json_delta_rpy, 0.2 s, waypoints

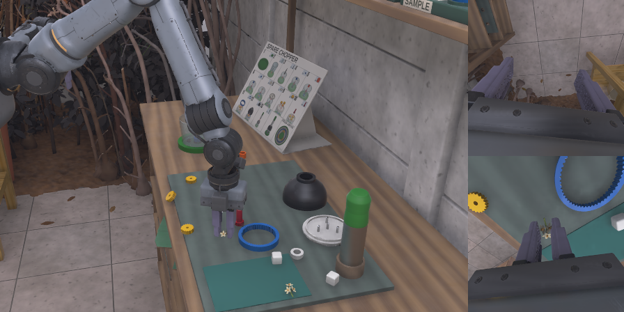R -120 -667 63, 0 0 -100, -19 -98 0, 19. L 666 -11 140, 0 0 -100, 0 100 0, 94. Base. Camera -1049 -714 716, 89 2 -45, 3 -100 0

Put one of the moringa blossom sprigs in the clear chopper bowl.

{"right": {"position": {"x": 52.9, "y": 12.8, "z": 7.7}, "rotation": {"roll": 0.1, "pitch": 0.0, "yaw": -2.0}, "grip": 0.19}, "left": {"position": {"x": 0.0, "y": 0.0, "z": 0.1}}, "base": {"forward": 0.0, "left": 0.1, "turn_left": 0.0}}
